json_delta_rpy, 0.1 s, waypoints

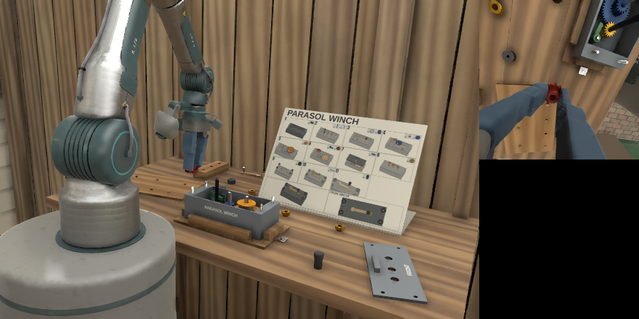R 407 182 110, -11 -1 -99, -97 -22 11, 21. Base. Camera -350 -740 465, 70 67 -27, 70 -72 4

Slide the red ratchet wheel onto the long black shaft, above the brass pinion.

{"arm": {"position": {"x": -18.8, "y": -49.2, "z": 15.9}, "rotation": {"roll": -0.5, "pitch": 0.1, "yaw": 0.1}, "grip": 0.18}, "base": {"forward": 0.0, "left": -0.3, "turn_left": 0.0}}
